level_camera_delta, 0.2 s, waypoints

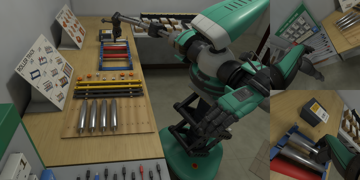R -140 641 1478, 5 97 -23, -8 24 97, 11, tips 21 30 124, 15 68 125, 6 45 63, -10 43 56, -22 42 51. L 274 408 371, 0 100 0, 96 0 28, 96, tips 15 12 123, 21 -106 124, 4 -106 125, -13 -107 122, -28 -104 102. Base. Camera 710, 3 62 78, 100 -4 0

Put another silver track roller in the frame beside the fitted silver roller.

R502523500499501500489t500520493i504478493m500500500r500500500l500500500 L500500500500499500500 B500500500
